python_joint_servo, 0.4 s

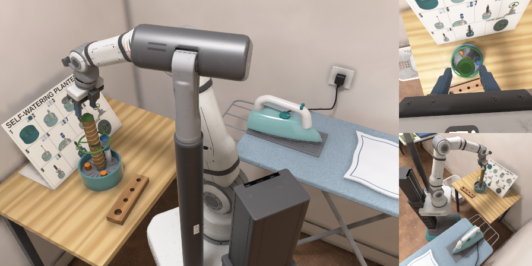R joints -32 12 104 0 47 -1, 514 281 330, 24 15 -96, 53 -85 0, 52. Torso joints 481. Base. Camera -537 329 1107, 68 -29 -67, -40 -91 -1
arm.servo_j([-0.552, 0.213, 1.816, 0.008, 0.822, -0.012])
arm.gripper.move(0.052)
torso.move(0.481)
base.move(0.000, 0.000, 0.000)

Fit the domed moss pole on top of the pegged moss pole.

arm.servo_j([-0.549, 0.022, 2.007, 0.009, 0.822, -0.014])
arm.gripper.move(0.072)
